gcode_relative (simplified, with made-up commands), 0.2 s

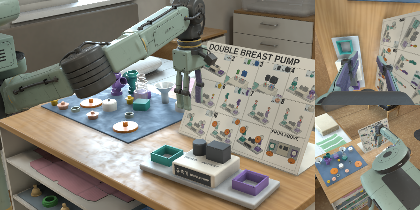R 616 -310 160, 0 -1 -100, 100 1 0, 50. Base. Camera -326 -1173 634, 64 68 -35, 71 -70 -5

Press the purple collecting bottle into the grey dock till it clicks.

G91 G1 X19.9 Y42.7 Z0.4 A-0.1 B-0.2 C-0.8 S50.3
